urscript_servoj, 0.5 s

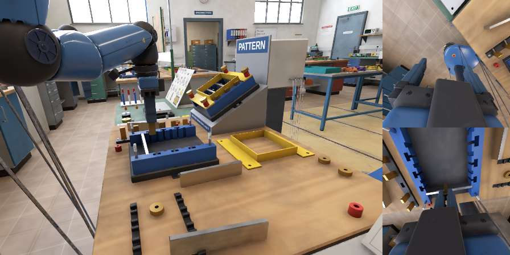R joints -19 -15 117 0 -102 54, 328 -130 137, 0 0 -100, -58 -82 0, 9. L joints 18 -12 122 0 -110 -18, 337 299 175, 0 0 -100, 0 -100 0, 94. Torso joints 845. Base. Camera -64 -588 313, 74 58 -34, 60 -80 -4
servoj([-0.3296, -0.2564, 2.0432, 0.0034, -1.7852, 0.9479]) # right
rq_move(230) # right
servoj([0.3151, -0.2180, 2.1314, 0.0025, -1.9122, -0.3148]) # left
rq_move(0) # left
set_torso([0.845])
set_base([0.000, 0.000, 0.0000])

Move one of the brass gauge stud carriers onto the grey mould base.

servoj([-0.0742, -0.4540, 2.1486, -0.0039, -1.6946, 0.6833]) # right
rq_move(255) # right
servoj([0.3145, -0.2162, 2.1289, 0.0018, -1.9117, -0.3145]) # left
set_base([0.000, 0.000, -0.0001])
